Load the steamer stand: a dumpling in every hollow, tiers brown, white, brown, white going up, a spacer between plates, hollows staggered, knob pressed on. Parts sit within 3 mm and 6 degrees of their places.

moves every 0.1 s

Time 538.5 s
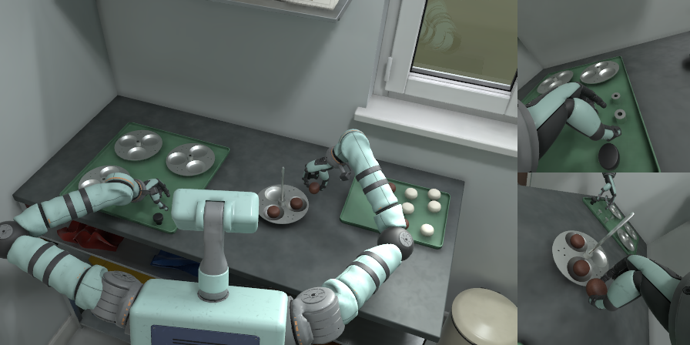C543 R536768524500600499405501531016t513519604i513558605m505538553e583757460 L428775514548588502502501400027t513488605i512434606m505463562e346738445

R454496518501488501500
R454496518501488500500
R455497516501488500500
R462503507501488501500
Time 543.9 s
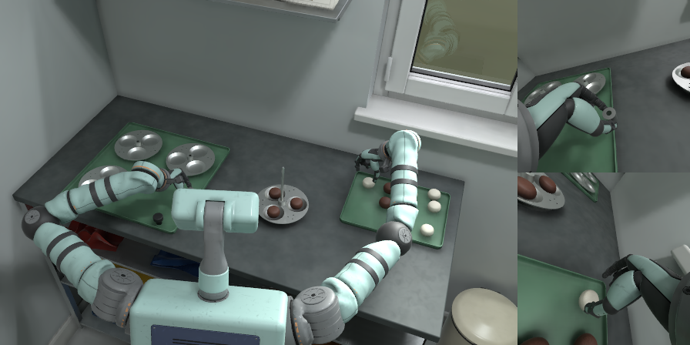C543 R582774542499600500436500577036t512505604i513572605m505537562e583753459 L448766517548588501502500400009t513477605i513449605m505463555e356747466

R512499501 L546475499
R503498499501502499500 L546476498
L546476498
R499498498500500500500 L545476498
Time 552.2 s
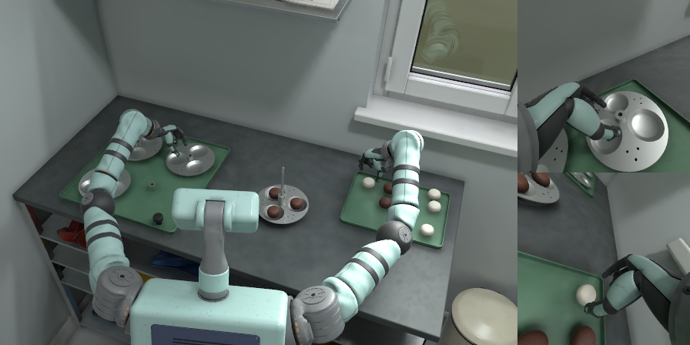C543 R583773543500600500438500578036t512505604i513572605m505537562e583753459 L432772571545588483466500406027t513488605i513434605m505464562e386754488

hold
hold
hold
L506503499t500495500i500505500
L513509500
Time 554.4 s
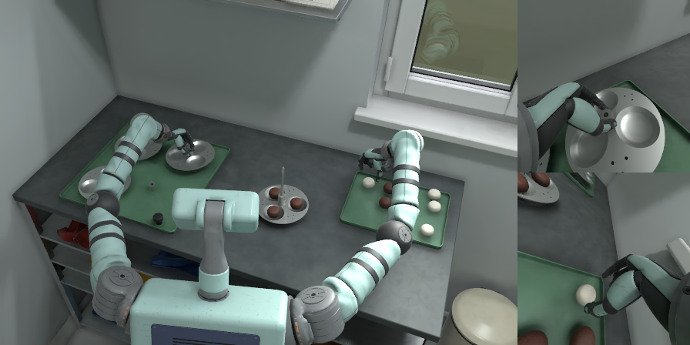C543 R583773543500600500438500578036t512505604i513572605m505537562e583753459 L440774571545588483466500406007t513475604i513447605m506464556e389756489

L524465476501501499500m500500497
L530468470
L534470467500501500500
L535472467
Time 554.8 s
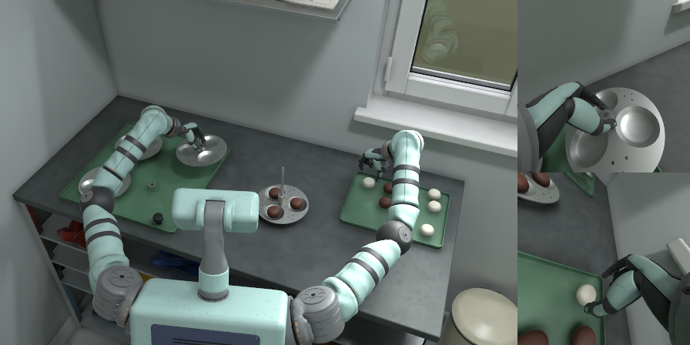C543 R583773543500600500438500578036t512505604i513572605m505537562e583753459 L453760560545588484465501406007t513475604i513447605m506464554e386751488

L536472467499501500500m500499499
L535473466499502499500
L535473466500502499500
L534472467
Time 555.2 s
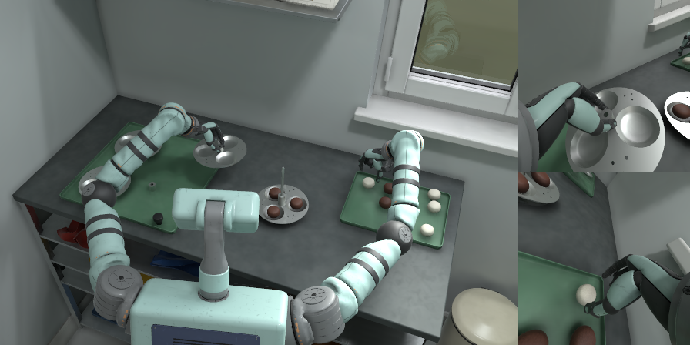C543 R584774543500600500438500578036t512505604i513572605m505537562e583753459 L469749546545588483464500407007t513475604i513447605m506463553e389745489

L534472467500501500500
L533473468
L531476471500501500500
L524480477
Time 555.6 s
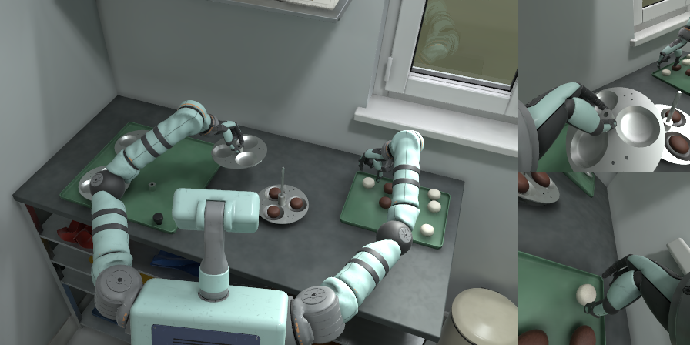C543 R584773543500600500438500578036t512505604i513572605m505537562e583753459 L484738532544588483463500407007t513475604i513447605m506463553e397736490

L516486483500501499500
L507492491
L500496497
hold
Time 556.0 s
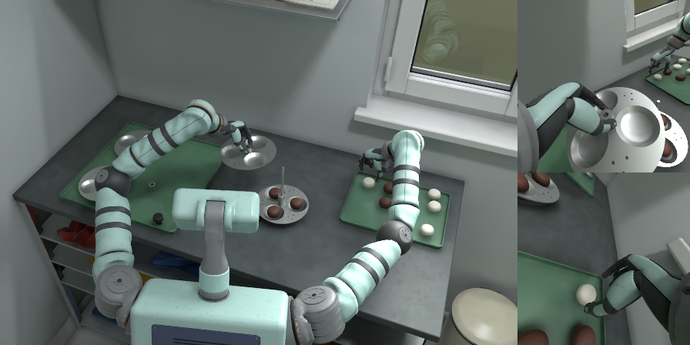C543 R584774543500600500438500578036t512505604i513572605m505537562e583753459 L489735528544588482462500408007t513475604i513447605m506463553e400733490

hold
hold
hold
hold
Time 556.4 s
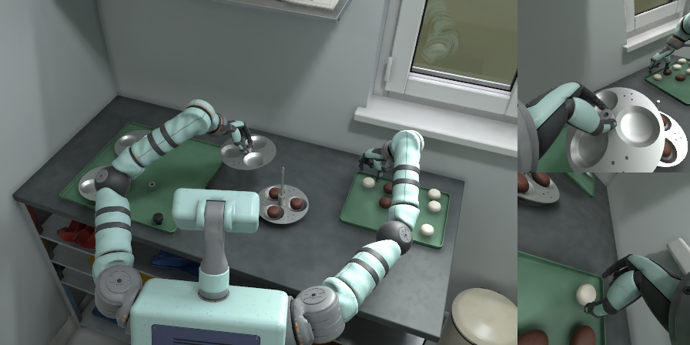C543 R584774543500600500438500578036t512505604i513572605m505537562e583753459 L489735528544588482462500408007t513475604i513447605m506463553e400733490

L498498499
hold
L498498499
hold
hold
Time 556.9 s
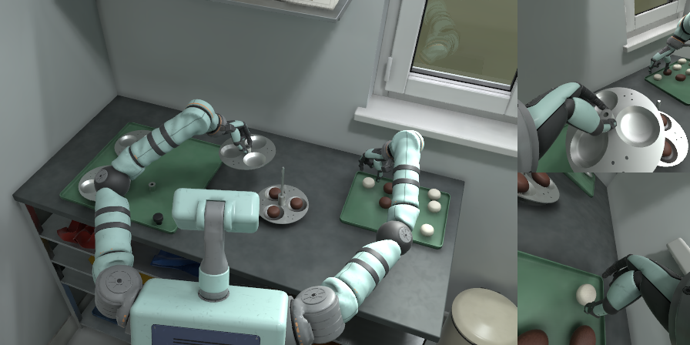C543 R584774543500600500438500578036t512505604i513572605m505537562e583753459 L489735528544588482462500408007t513475604i513447605m506463553e400733490

L510498494500501500500
L523498488501502501500
L534498483502503502500
L540498480503504502500
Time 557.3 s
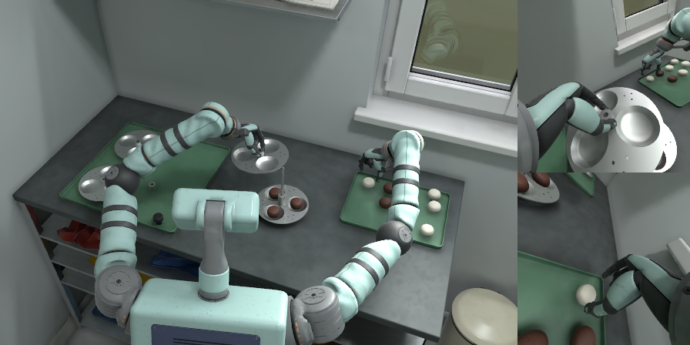C543 R584774543500600500438500578036t512505604i513572605m505537562e583753459 L501735523542589482458501409007t513475604i513447605m506463553e407732490

L538498480503503501500
L532498483502503501500
L522501488
L513504492
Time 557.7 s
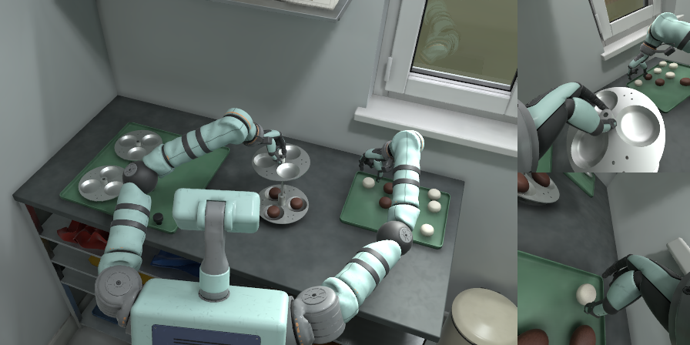C543 R584774543500600500438500578036t512505604i513572605m505537562e583753459 L514736518540590483455502411007t513475604i513447605m506463553e419729490

L504508496
L500509498
L498508499
L498506499
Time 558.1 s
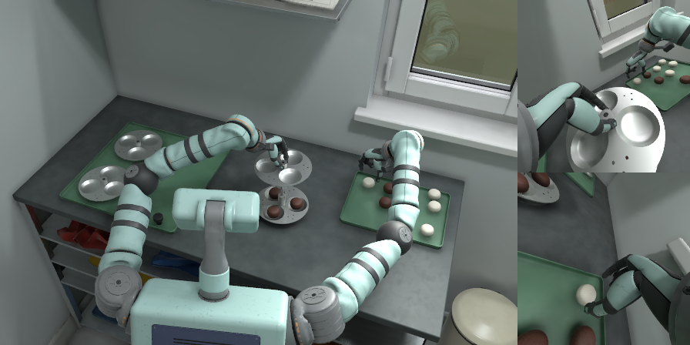C543 R584774543500600500438500578036t512505604i513572605m505537562e583753459 L514740517540590483455503411007t513475604i513447605m506463553e419732491

L499505498
L499506498
L499508499
L498511499
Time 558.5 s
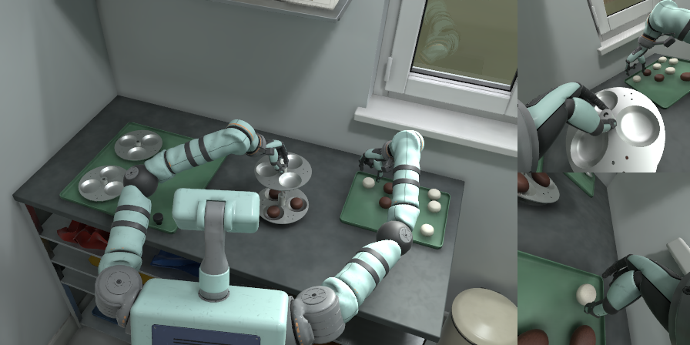C543 R584774543500600500438500578036t512505604i513572605m505537562e583753459 L515744517540590483455503411007t513474604i513447605m506463553e418734491

L498519499
L499528499
L499534499
L499535499
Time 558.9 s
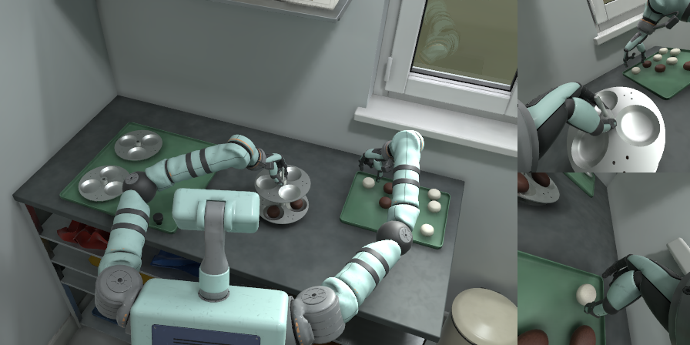C543 R584774543500600500438500578036t512505604i513572605m505537562e583753459 L515758517540590483455503411007t513475604i513447605m506463553e416741493

L499529499
L498522498
L498515498
L499509499
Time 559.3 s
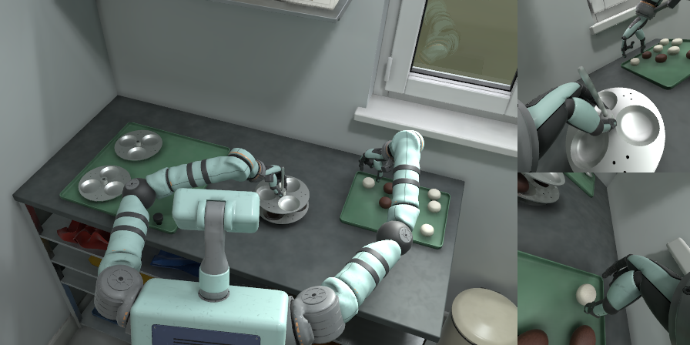C543 R584774543500600500438500578036t512505604i513572605m505537562e583753459 L514768517540590483455503411007t513474604i513447605m506463553e414748494

L499503499t502491498i502511497
hold
hold
hold
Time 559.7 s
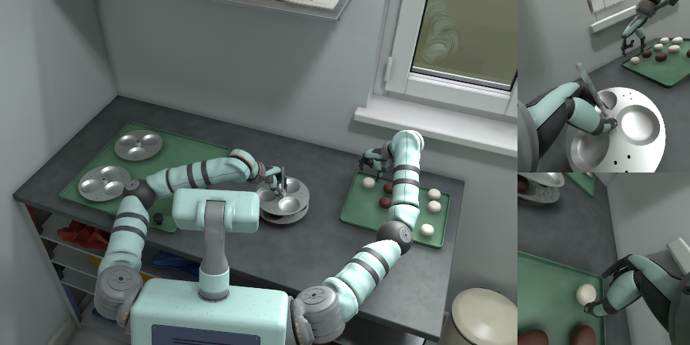C543 R584774543500600500438500578036t512505604i513572605m505537562e583753459 L514768517540590483455503411007t514475604i513447605m506463553e414749494

R498503498t501503500i500497500 L499500499t500493499i501508498
R498509498t501505500i500495500 Lt500498499i500503499
R499512498t500505500i500495500 L499499499t500501500i500499500
R499513498t500505500i500495500 L499497499i500499500
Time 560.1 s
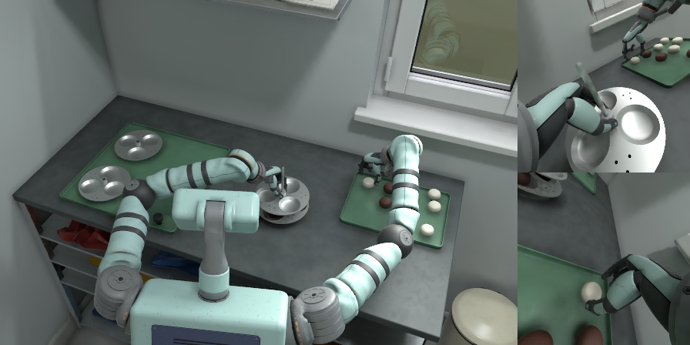C543 R584778543500600500438500578029t513510604i513568605m505537562e584755458 L514769517540590483455503411009t514476604i513446605m506463553e414749494

R499510499t500505500i500495500 L497495500t499502500i500498500
R499506498i500495500 L494492501t499502500i500498500
R498502498t500504500i500495500 L488489504t499506500i500494500m500500501
Rt500504500i500495500 L480487508t499511500i500489500m500501505
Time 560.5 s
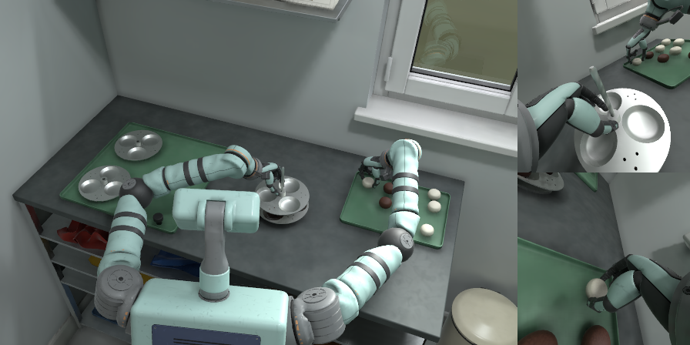C543 R584781543500600500438500578022t513515604i513562605m505537562e585758458 L511765519540590483455503411015t513480604i513441605m506463553e412748494

Rt500504500i500495500 L469487510500499500500i500491500m500500506
Rt500501500i500498500 L460490511500498500500t500506500m500500505
Rt500505499i500495499m500500499 L454497508500496500500m500500505
Rt500508499i501492498m500500497 L451503504499494500500
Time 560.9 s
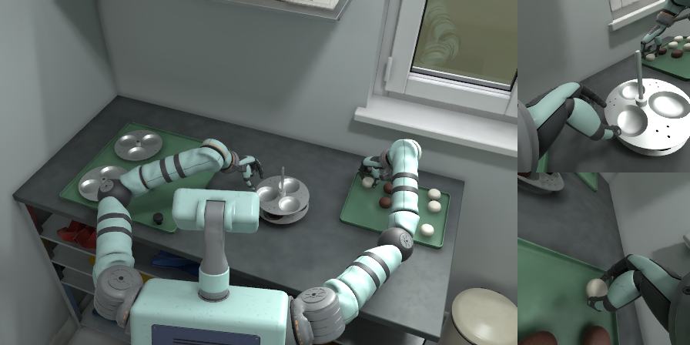C543 R583781543500600500438500578020t513516604i513560605m505537561e585758458 L493763523541590485460503409026t513488604i513434605m506463560e398747492

L450507503499493499500
R499497498t501509499i501491499m500500497 L450508503499493499500
R499496498m500500497 L450508503499493500500
R498493498t501509498i501491498 L450508503499493500500
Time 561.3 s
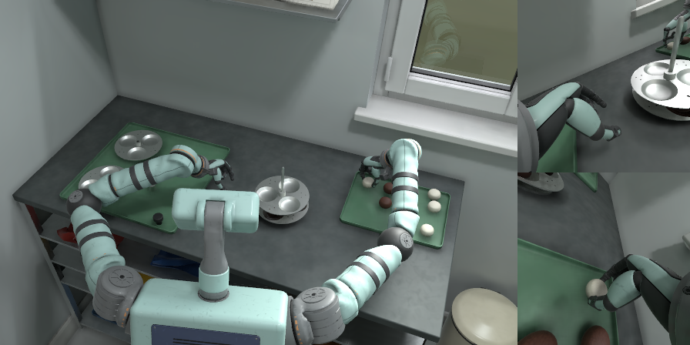C543 R583781543500600500438500578018t513517604i513558606m505537557e585757458 L471767524544589488470502405027t513488604i513434605m506463562e379749484

R497484498t501510499m500500497 L450507503499494499500
R494474497 L449507502498494499500
R482471495500498500500 L449508502498493500500
R469471492500495500500m500500498 L451508503499493500500
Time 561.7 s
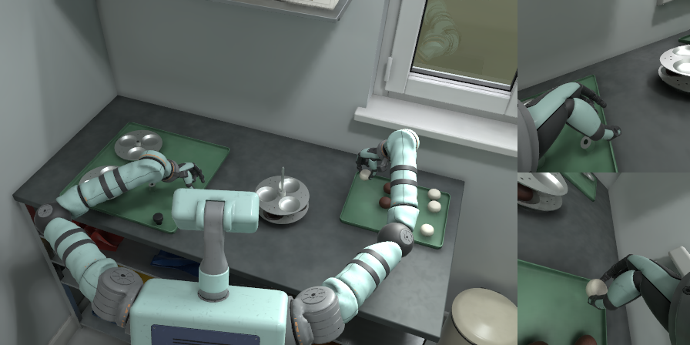C543 R578771541500600500436500577017t513518605i513558605m505537555e584754458 L449771526546588491480501402027t513488604i513434605m506463562e362749472

R460478489500493500500 L454507503499494500500
R454485488500492500500 L458506502499494500500
R452489488500491500500t500508498m500501499 L468505501500495500500
R451489488500491501500 L478503501500497500500
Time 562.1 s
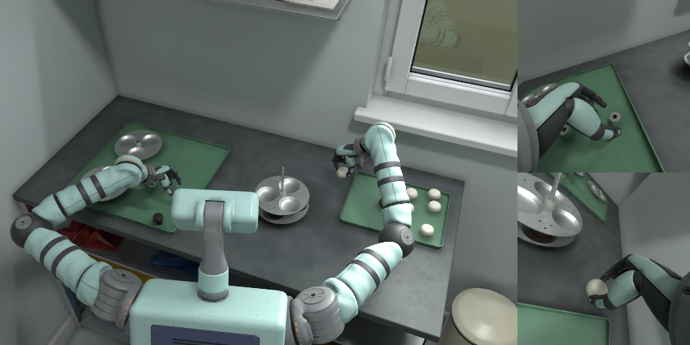C543 R558765536501600500427501568016t513518605i513558605m505537553e585753458 L433774527547588494488500401027t513488604i513434605m506463562e352746459

R452489488500491501500 L488501500
R452489488500491501500
R451489488500491501500
R452491488500491501500
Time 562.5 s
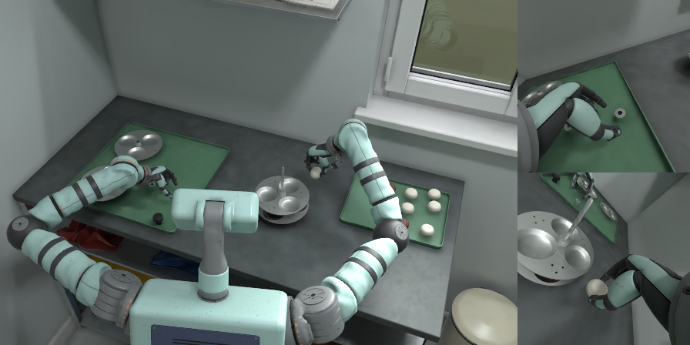C543 R537761531501600501418500558016t513519604i513557605m505538553e582753461 L431775527547588494488500401027t513488604i513434605m506463562e351746457

R455495488500492501500
R460499489500493501500
R469503492500494501500
R480505494500496500500
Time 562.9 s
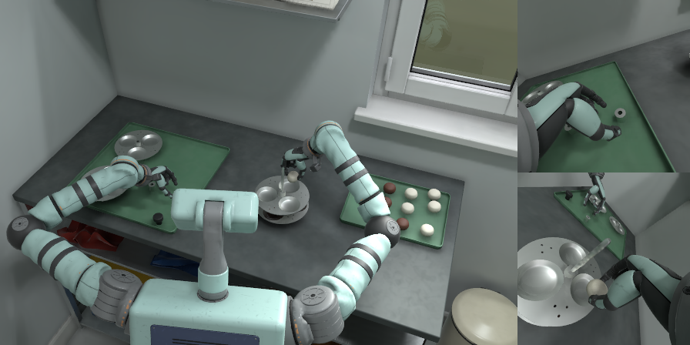C543 R521761527500600501413500550016t513519604i513557605m505538553e577753465 L431775527547588494488500401027t513488604i513434605m506463562e351746457

R490504496
R497500498500499501500
hold
hold
hold
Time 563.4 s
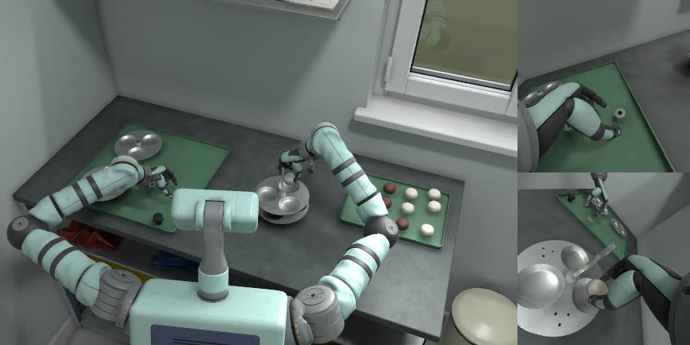C543 R519762527500600500413500548016t513519604i513557605m505538553e576754465 L431775527547588494488500401027t513488604i513434605m506463562e351746457

hold
hold
R502499499 L502498499
R503499499
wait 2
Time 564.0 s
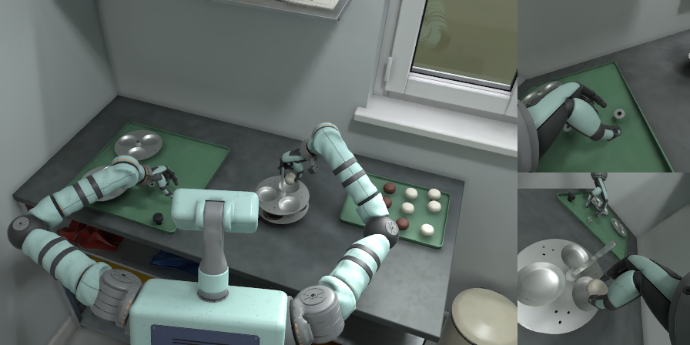C543 R520762527500600500413500548016t513519604i513557605m505538553e577755465 L431775527547588494488500401027t513488604i513434605m506463562e351746458

hold
R500503499
R501508499t501506499i500494499
R501510498
